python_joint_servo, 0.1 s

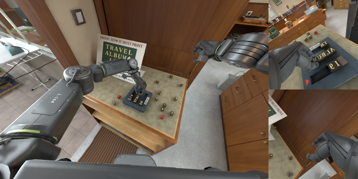R joints 125 72 -110 127 48 -60 68, 541 -267 313, 47 0 -88, 88 0 47, 19, tips 12 17 104, 12 61 105, 6 36 63, -9 34 55, -18 32 50. L joints 83 9 -102 53 132 -79 -75, 506 -15 53, -23 12 -97, 43 90 1, 8, tips 12 -25 104, 13 -54 105, 5 -38 53, -8 -36 47, -18 -35 43. Torso joints 733. Base. Camera 132 2 539, 64 3 -76, 5 -100 0
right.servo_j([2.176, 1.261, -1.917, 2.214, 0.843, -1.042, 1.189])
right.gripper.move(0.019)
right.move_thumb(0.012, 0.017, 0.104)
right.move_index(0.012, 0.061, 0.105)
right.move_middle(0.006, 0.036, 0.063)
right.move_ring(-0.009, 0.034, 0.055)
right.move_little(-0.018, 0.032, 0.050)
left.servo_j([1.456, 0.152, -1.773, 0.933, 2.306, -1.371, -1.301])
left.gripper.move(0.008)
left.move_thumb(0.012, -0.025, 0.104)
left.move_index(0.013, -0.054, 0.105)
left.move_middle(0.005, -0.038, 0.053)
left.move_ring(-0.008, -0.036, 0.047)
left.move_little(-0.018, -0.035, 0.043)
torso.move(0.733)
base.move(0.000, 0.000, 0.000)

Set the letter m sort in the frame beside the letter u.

right.move_little(-0.018, 0.033, 0.050)
left.servo_j([1.448, 0.158, -1.769, 0.938, 2.308, -1.370, -1.306])
left.gripper.move(0.000)
left.move_thumb(0.013, -0.038, 0.100)
left.move_index(0.015, -0.041, 0.100)
left.move_middle(0.005, -0.037, 0.054)
left.move_ring(-0.008, -0.036, 0.046)
